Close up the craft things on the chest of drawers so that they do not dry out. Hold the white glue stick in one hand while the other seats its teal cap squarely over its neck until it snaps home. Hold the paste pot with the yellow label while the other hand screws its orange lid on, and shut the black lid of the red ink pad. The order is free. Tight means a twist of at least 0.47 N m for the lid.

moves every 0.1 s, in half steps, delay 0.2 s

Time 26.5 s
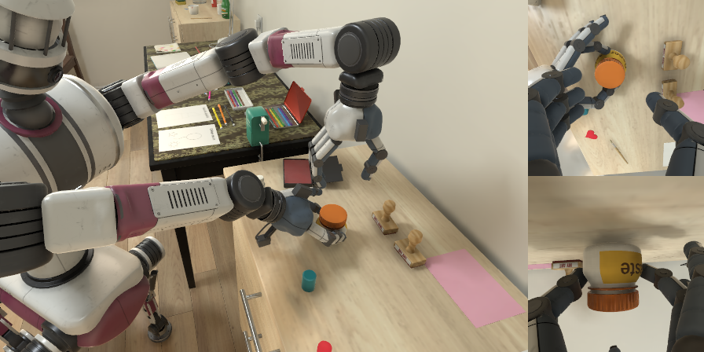C537 R532627377577557530464500593054t500460644i523578645m500532647r477579645e426567317 L536596380500600500600500509068t500543645i523456646m500458646r477457646e488562438

R533450449500490502500e501542463 L472436515500434500500e483466507
R539470439500490500500e508564466 L476446515500446500500
R544492430500490500500 L483462509500462502500
R546512430500490500500 L493482505500480502500
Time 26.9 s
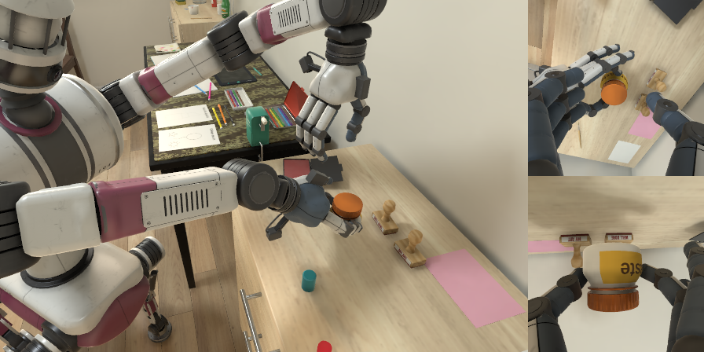C537 R537614370574558534459499591054t500460644i523578645m500532646r477578645e424568313 L529581383501600500582500557068t500543645i523458647m500458646r477458646e484555441

R542526435500490498500
R531548451500490498500
R524564465498490500500
R516560477498494500500
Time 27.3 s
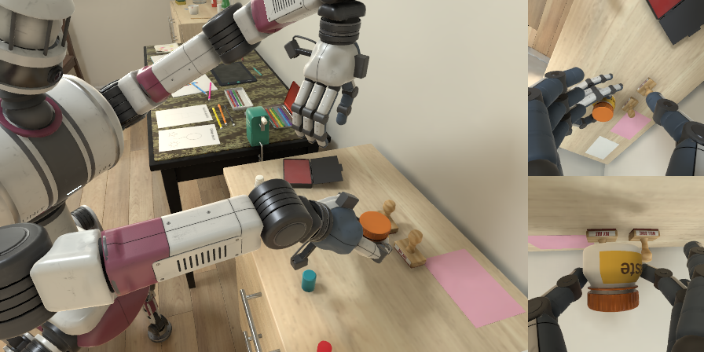C537 R546616356571558540452499588054t500460644i523578645m500532646r477578645e428584311 L527575385500600500571500571068t500543645i523458647m500458646r477458646e483552441

R510544486500496498500 L500500500
R503532493
R500526498
R500516500
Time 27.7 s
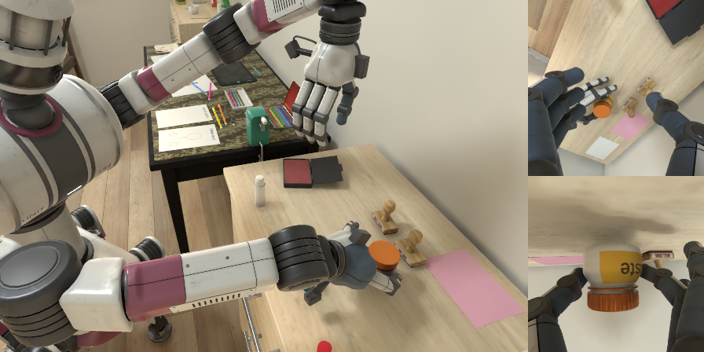C537 R550627350569558544447499585054t500460644i523578645m500532646r477578645e431595314 L527575385500600500571500570068t500543645i523458647m500458646r477458646e483552441

hold
hold
hold
hold
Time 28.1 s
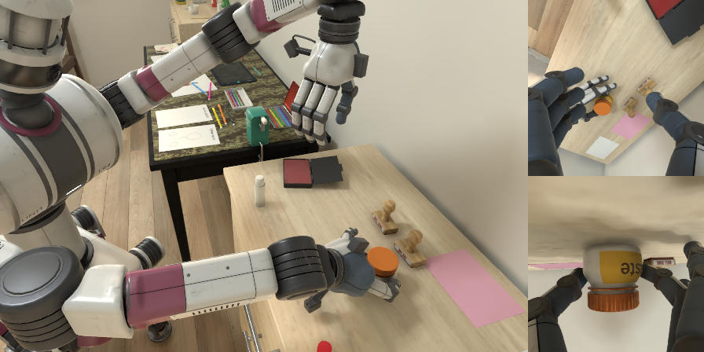C537 R550630350569557544447499585054t500460644i523578645m500532646r477578645e430597314 L527575385500600500571500570068t500543645i523458647m500458646r477458646e483552441

hold
Lt500505502i500491501m500496502r500492501
Lt500512503i500475500m500485502r500474500
Lt500525502i500457493m500476501r500452490
Lt500529499i500455486m500475499r500457488
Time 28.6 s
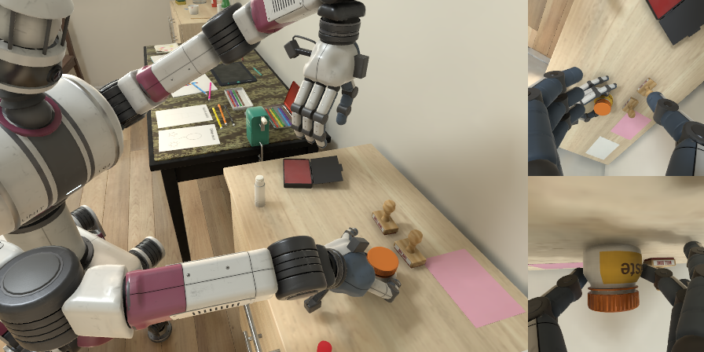C537 R550630350570557544447500585054t500460644i523578645m500532646r477578645e430597314 L527576385500600500571500570073t500546645i523453648m500455647r477454647e483552441

Lt500521498m500482498r500468486
Li500484490r500482488
Lt500504498i500490493r500489492
Li500493495
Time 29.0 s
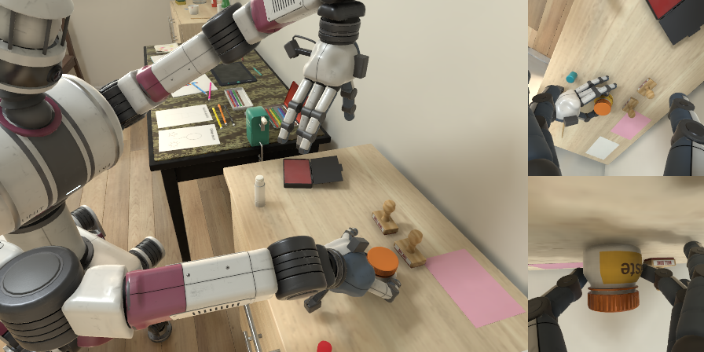C537 R550630350570557544447500585054t500460644i523578645m500532646r477578645e430597314 L527575385500600500571500570126t500573646i523407636m500428647r477405635e483552441

Rt500521496m500469489 Lt500497499i500495496m500503500
Rt500507499m500489498 Lt500489500m500511500
Rt500499500m500501500 Lt500489500m500511500
Rt500498500m500502500 Lt500490499m500510499
Rt500497500m500502500 Lt500492499m500510499
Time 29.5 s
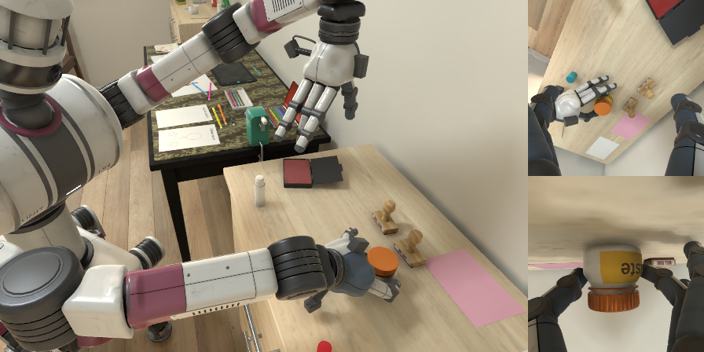C537 R550630350570557544447500585055t500460644i523578645m500533647r477578645e430597314 L527575385500600500571500570122t500571645i523399631m500431647r477397629e483552441

Rt500496500m500502500 Lt500494499m500511499
Rt500487500i500511494m500515499r500512493 Lt500494500m500512500
Rt500481500i500515491m500522499r500514492 Lt500494500m500512500
Rt500485501i500514492m500518500r500514492 Lt500493500m500506500
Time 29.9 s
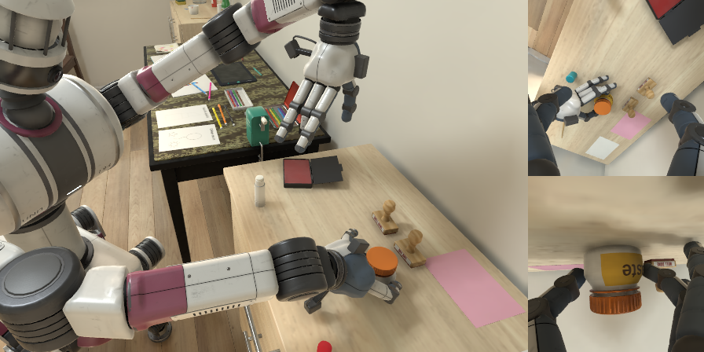C537 R550631350569557544447499585061t500457644i523578645m500536647r477578645e430597314 L527575385500600500571500570097t500560645i523400632m500445646r477397629e483552441

Rt500493500i500513491r500513491 Lt500492500m500505500
Rt500499500i500511492r500510492 Lt500491500
Ri500508493r500507494 Lt500499500
Rr500505496 Lt500496500i500498499m500513499r500502501
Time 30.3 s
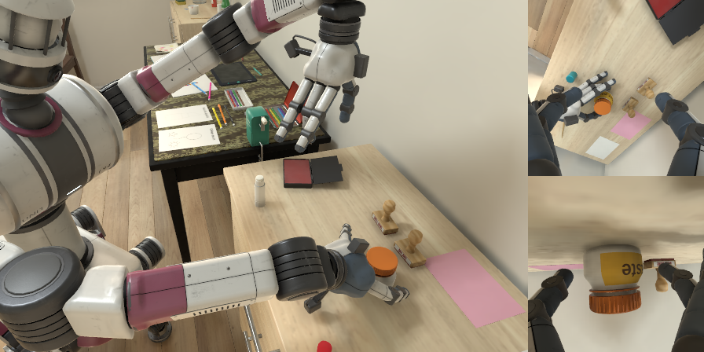C537 R550631350569557544447499585097t500441645i523594636m500556647r477594636e430597314 L527575385500600500571500570081t500553645i523400632m500455646r477397629e483552441

Lt500499500i500497497m500501500r500501500
Lt500496500
Ri500501499 Lt500496500r500498499
R498498498 Lt500496500m500497500r500499500
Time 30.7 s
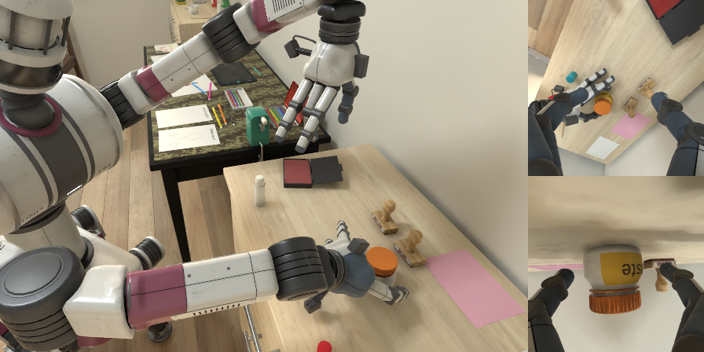C537 R550631350569557544447499585096t500443645i523602630m500556647r477602630e430597314 L527575385500600500571500570069t500549645i523399631m500463646r477399630e483552441

R484484489
R468470480 L500502498500496500500
R453462480 L497514484502480500500
R446466492500496500500 L495530473502460500500
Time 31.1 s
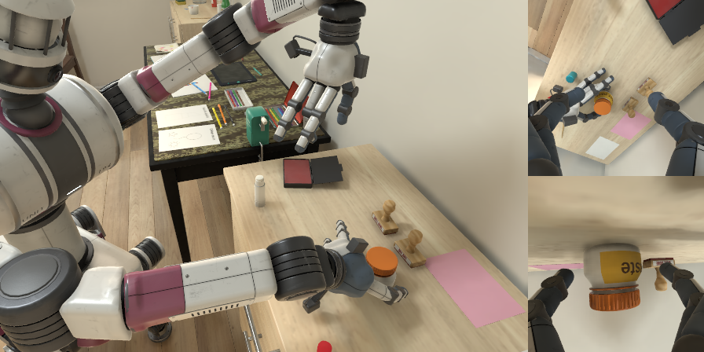C537 R548630349569558544447499585096t500443645i523602629m500556647r477602629e429596311 L527576385500600500571500570070t500546645i523397629m500458646r477397629e483552441

R436476514500486500500 L492546459500442500500
R426484541500474500500 L491552451500430500500
R420490560502466500500 L490554447500426500500e505518473
R418494569502464500500 L489554443500426500500e504522469
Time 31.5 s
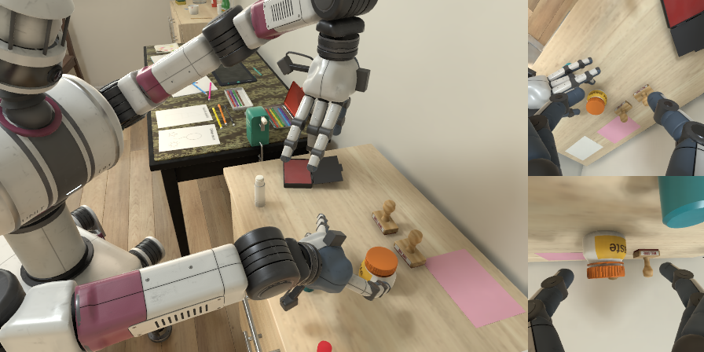C537 R537623348568557546444500583096t500443645i523602629m500556647r477602629e421589298 L526581379500600500550500587070t500545645i523397629m500457646r477398630e483553439

R418500573502464500500 L489552443498426500500e502520469
R418500573502466500500 L489552443498424500500e499518465
R418498573502466500500 L489550445500424498500r500500499e497516462
R417496575502464500500 L487552443500424500500e494518458
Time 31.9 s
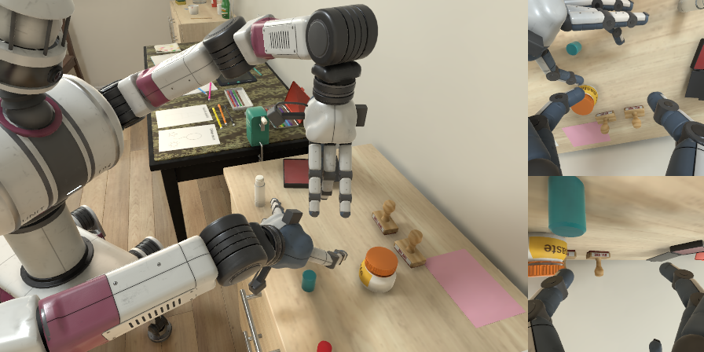C537 R519621362555556561426500567096t500443645i523602629m500556647r477602629e416590291 L524593368500600501497499600070t500545645i523397629m500457646r477398630e484557432

R418500573502464500500 L489552443500424500500r500499499e492522457
R423498568502466500500 L489554445500426500500r500496496e494526456
R438498557500472500500 L490552449500426498500r500496496
R455498541500480500500 L491552455498432498500
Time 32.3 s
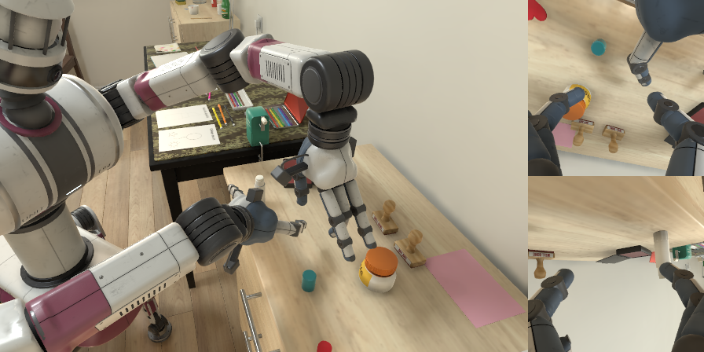C537 R502621377540555573412500548096t500443645i523602629m500556647r477602629e414593289 L521604355499600501444499583070t500545645i523397629m500457646r477401632e483561422

R476500523502488502500 L494550471498456500500r500498498
R491500508 L498546488
L500528498
hold
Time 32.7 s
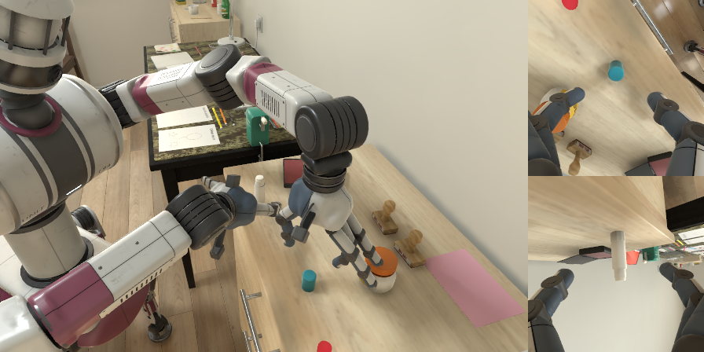C537 R491620386528555579406500534096t500443645i523602629m500556647r477602629e414594289 L519615346499600500413499550070t500545645i523397629m500457646r477400632e481566415

hold
hold
hold
hold
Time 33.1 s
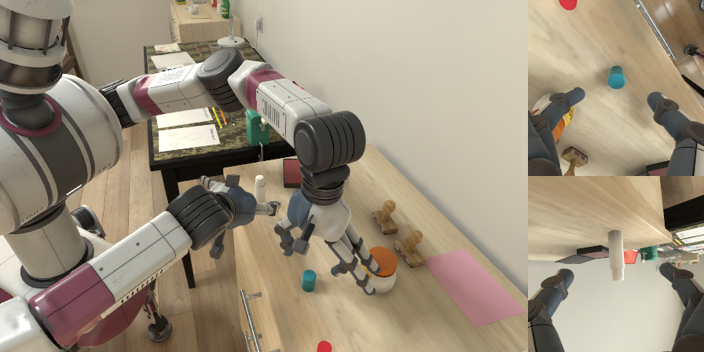C537 R491620386528555579406499533096t500443645i523602629m500556647r477602629e414595289 L519618346499600500413499549070t500545645i523397629m500457646r477401632e482567416

R505510517t500508500m500492500 L500514500500498500500t500492500m500509500
R512520532500500498500t500512500m500488500 L498530500t500488500m500512500
R516528540m500488500 L498540500
R515526538m500488500 L500536500500500498500t500493499i500502502m500510499r500498498
R513524538t500505500m500488500 L498532500t500497500i500500501m500502500r500497497
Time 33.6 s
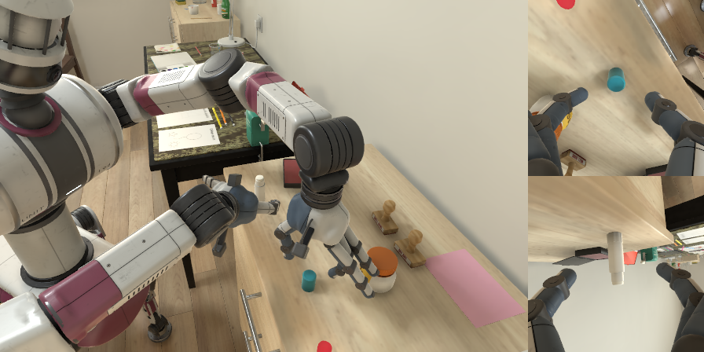C537 R492622390528555579406500533085t500448645i523602629m500550647r477602629e416596291 L519622346499600500412499548059t500540645i523397629m500463646r477401632e483568416

R513522534t500504500m500488500 L498532500t500493499i500501501m500509499r500497498
R510520529t500507500m500495500 L500530500t500499500i500500499m500498501r500496496e509518502
R509516525t500508500m500495500 L500524500
R505510517t500511500 L500514500i500497497r500498498
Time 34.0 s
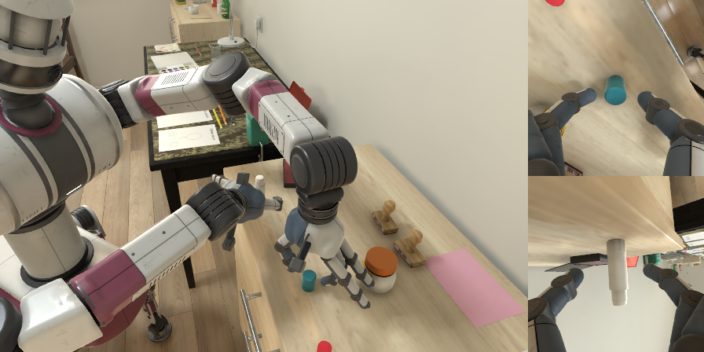C537 R495628398528555579406500533064t500455645i523602629m500536647r477602629e421598297 L519629346500600500412500548044t500533645i523398629m500471646r477401632e484570418

R501504506t500505499i500499501m500489498 Li500498498m500498500
Rt500502500i500501500m500498500
Rt500504499i500500501m500495499
Rt500503500m500498500 Lt500496500i500496496m500505500
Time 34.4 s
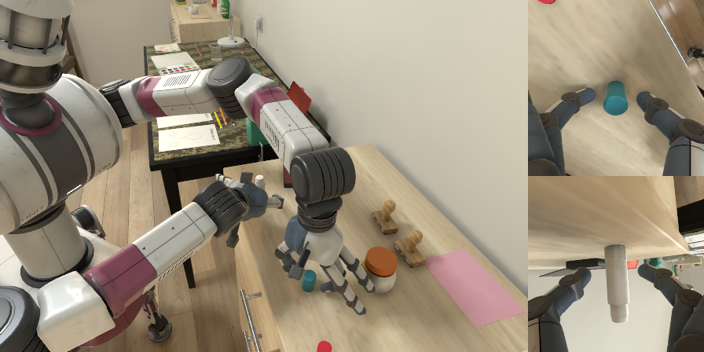C537 R496630401528555579406500533050t500464645i523602629m500531647r477602629e423598300 L519632346500600500412500548045t500532645i523401632m500469647r477398629e485573418

Rt500511500m500489500 Lt500488500m500512500
Rt500511501m500489501 Lm500512500
Rt500511500i500501499m500489500 Lt500488500m500513500
Rt500512500i500502498m500495500 Lt500495500m500506500
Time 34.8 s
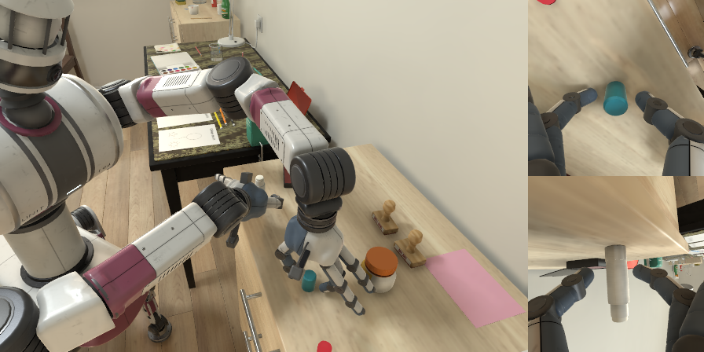C537 R496630401528555579406500533040t500467645i523601630m500525646r477602629e423598300 L519632346500600500412500548038t500529645i523402633m500473647r477398629e485573418

Rt500503499m500495498 Lt500495500m500505500
Rt500511496i500499500m500482492r500498502 Lt500492497i500497497m500514494r500502502
Rt500518492i500497502m500469484r500495504 Lt500483493i500499500m500527487r500506505
Rt500523489i500494504m500465480r500493506 L500496500t500478490i500503502m500533481
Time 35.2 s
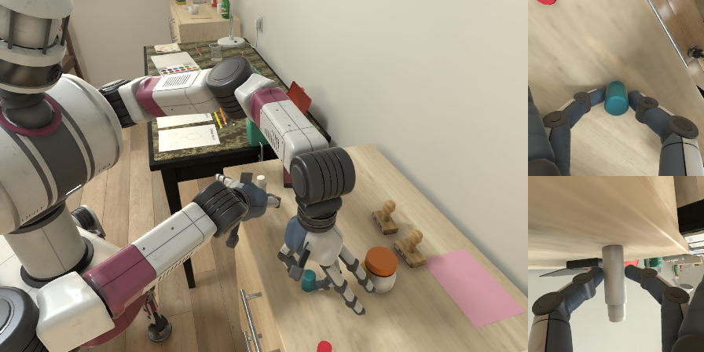C537 R496630401528555579406500533021t500478645i523600631m500517647r477602629e423598300 L519632346500600500412500548022t500521645i523402633m500482648r477398629e485573418

Rt500523490i500495504r500493505 L500476500t500480491i500505504m500531484r500506505
Rt500523490i500497502r500494505 L498450502500498500500t500479491i500506505m500532483r500506505
Ri500499501r500493505 L496430511500484500500t500478490i500507505m500533482r500507505
Ri500499501r500493504 L492418520500468500500i500505503r500507505
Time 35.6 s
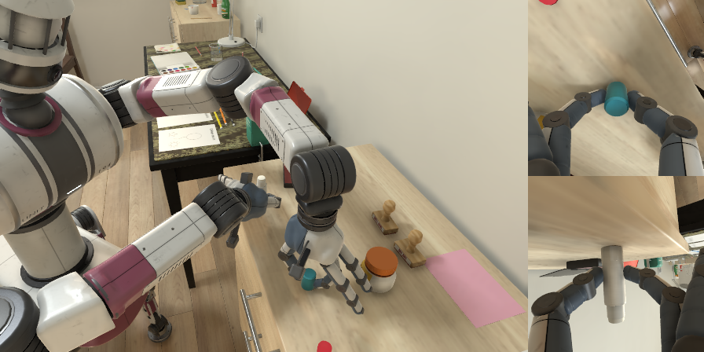C537 R496630401528555579406500533018t500479644i523591638m500514645r477596635e423598300 L519630346500600500412500548018t500519644i523405635m500484646r477403634e485572418

Ri500497502r500495503 L490408531500454500500i500503502r500507504e493454526
Ri500498501r500495503 L486400535500446500500i500504502r500507504
Rr500493504 L487398537500444502500i500505503r500506503
L484402542500442502500i500504502m500534482r500506503
